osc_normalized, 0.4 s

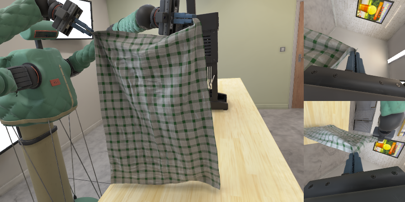R 685 -434 1572, 82 -4 -57, 55 32 77, 3. L 1043 -444 1567, 81 -56 -18, 17 -7 98, 2. Camera 1091 -1111 1499, -27 93 -26, 96 26 -10

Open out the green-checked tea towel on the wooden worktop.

[0.002, 0.002, 0.002, 0.000, 0.000, -0.001, 0.99, 0.006, 0.006, 0.001, 0.008, -0.004, -0.009, 0.96]
